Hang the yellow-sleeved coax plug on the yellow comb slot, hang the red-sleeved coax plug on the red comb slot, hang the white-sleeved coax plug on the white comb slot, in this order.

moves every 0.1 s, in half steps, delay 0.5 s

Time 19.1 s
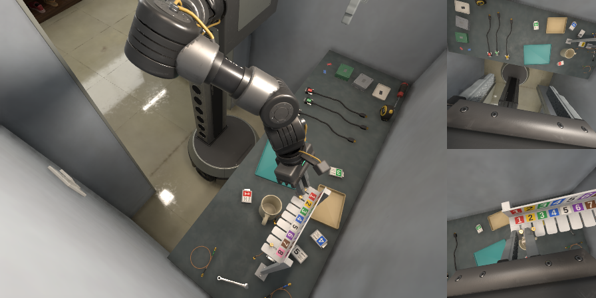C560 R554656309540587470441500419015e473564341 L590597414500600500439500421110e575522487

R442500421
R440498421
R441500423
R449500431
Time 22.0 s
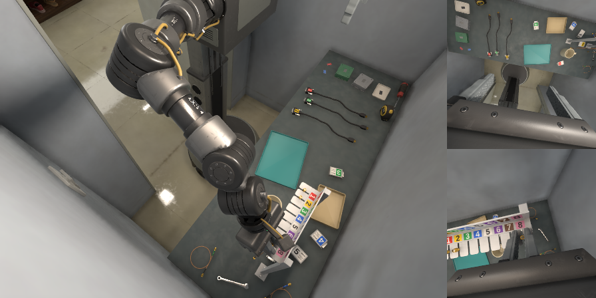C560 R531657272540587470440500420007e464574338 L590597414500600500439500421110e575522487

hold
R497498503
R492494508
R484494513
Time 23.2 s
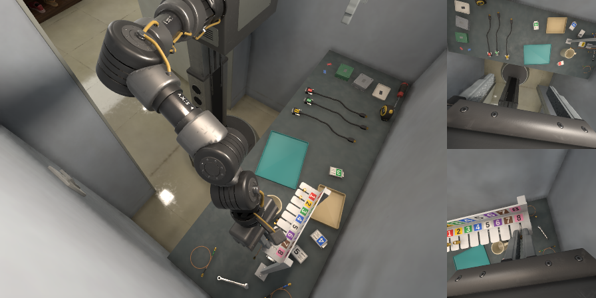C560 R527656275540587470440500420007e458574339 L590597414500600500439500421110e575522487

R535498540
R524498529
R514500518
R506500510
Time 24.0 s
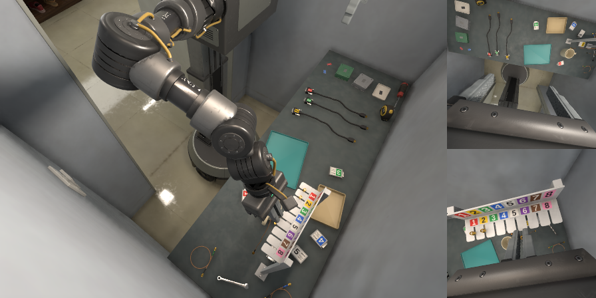C560 R535656290540587470440500420007e458571340 L590597414500600500439500421110e575522487

hold
hold
R507500498
R512500493
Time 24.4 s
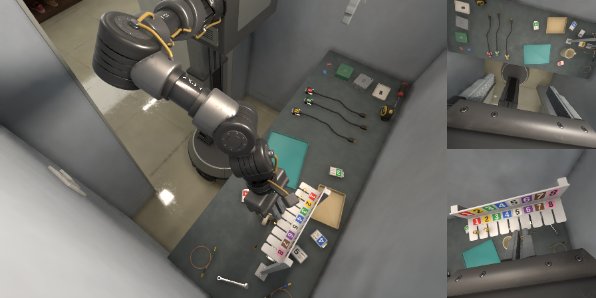C560 R536656291540587470440500420007e458571340 L590597414500600500439500421110e575522487

R517498490
R517498490
R518498488
R515500489
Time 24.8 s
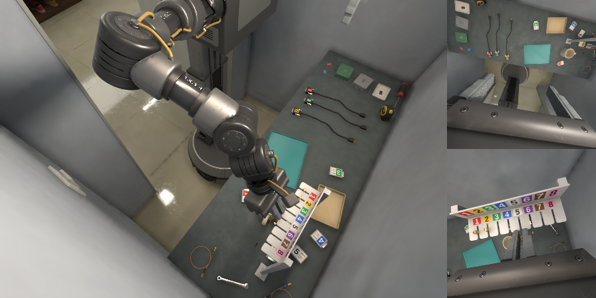C560 R536656291540587470440500420007e458571340 L590597414500600500439500421110e575522487

R515500491
R512500493
R508504494
R505506497500500500514
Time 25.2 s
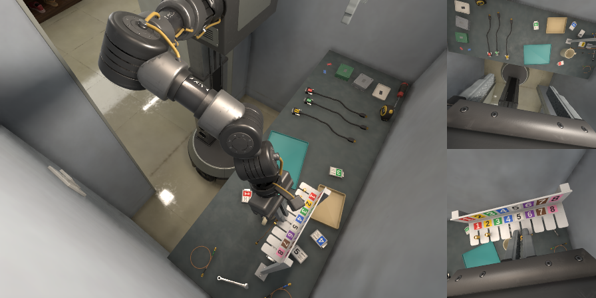C560 R538656289540587470440500420007e462570340 L590597414500600500439500421110e575522487

R502504499500500500508
hold
hold
hold
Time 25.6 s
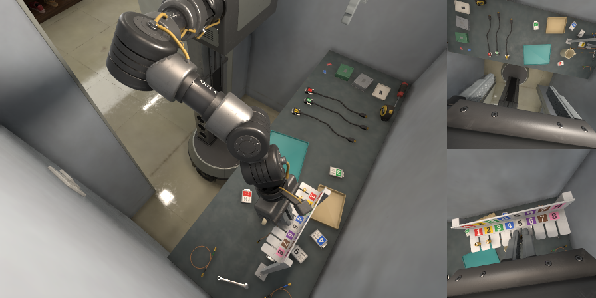C560 R541656287540587470440500420007e465570339 L590597414500600500439500421110e575522487

hold
R492494508
R481488518
R469478525
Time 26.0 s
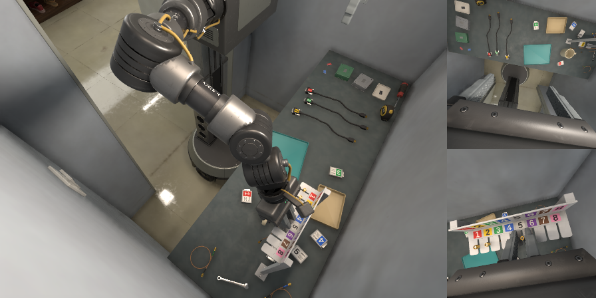C560 R542657287540587470440500420015e466571339 L590597414500600500439500421110e575522487

R461470531500500500540
R458456537500498500540
R455446540500500500540
R459442539500500500540
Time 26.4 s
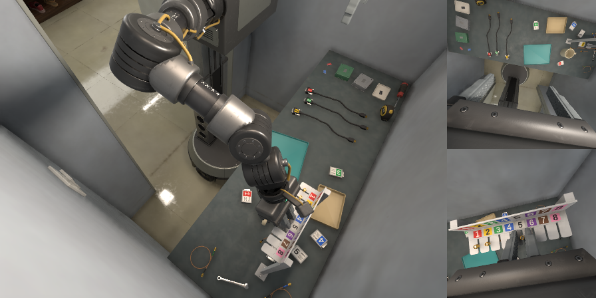C560 R542657287540587470440500420015e466570339 L590597414500600500439500421110e575522487

R462446536500500500540
R472460528500500500540
R481474518500500502540
R492488506501500502534
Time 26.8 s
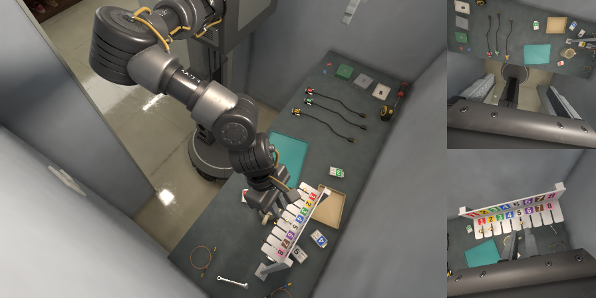C560 R534651293540587470441500419019e455568342 L590597414500600500439500421110e575522487

R498496501
hold
hold
hold
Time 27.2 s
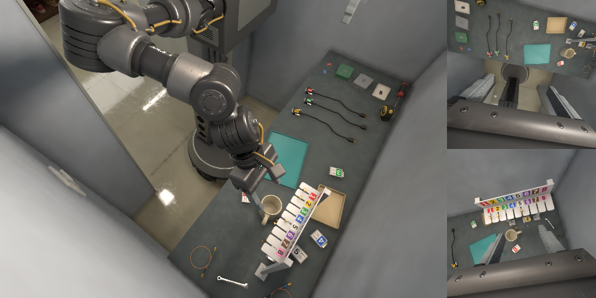C560 R527640300541586470441500419076e443567347 L590597414500600500439500421110e575522487

hold
hold
hold
hold
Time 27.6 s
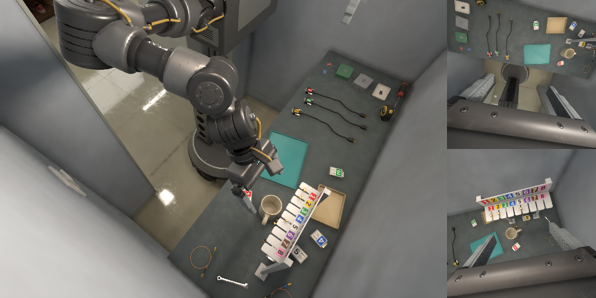C560 R526639301540587470441500419110e443566347 L590597414500600500439500421110e575522487

hold
hold
hold
hold
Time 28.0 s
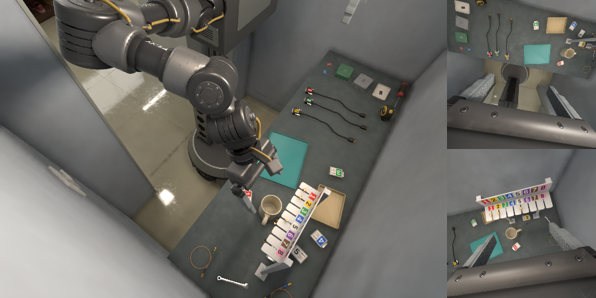C560 R525639301540587470441500419110e443566347 L590597414500600500439500421110e575522487

hold
hold
hold
hold
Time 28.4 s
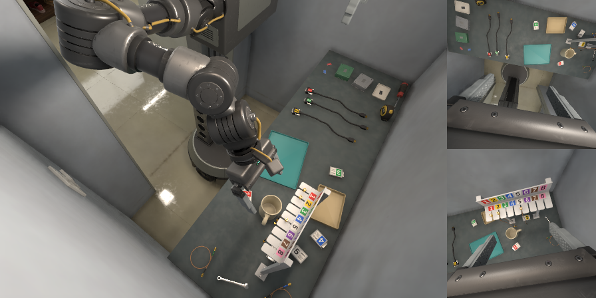C560 R526639301540587470441500419110e443566347 L590597414500600500439500421110e575522487

hold
hold
hold
hold
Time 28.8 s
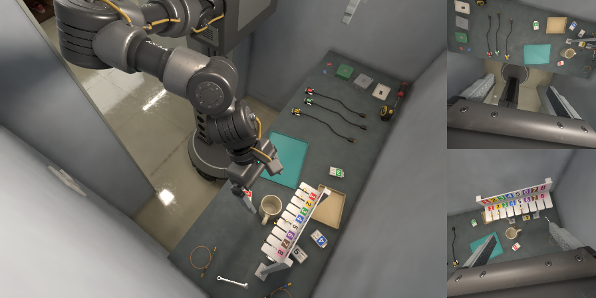C560 R525639301540587470441500419110e443566347 L590597414500600500439500421110e575522487

done
